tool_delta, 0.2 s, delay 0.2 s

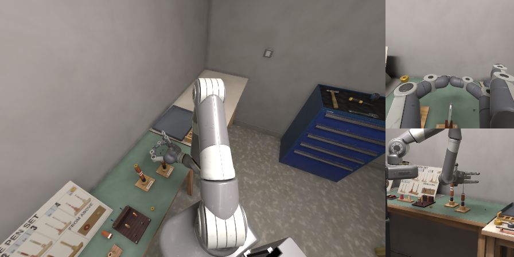R -226 711 519, -89 10 44, 45 -2 90, 1, tips 0 -14 158, 30 105 172, 0 10 160, -30 100 173. Base. Camera 1835, 0 73 69, 100 0 0

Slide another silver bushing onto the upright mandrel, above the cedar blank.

R480508470502511502499t500502499i500507495m500496498r500500500 B500500500
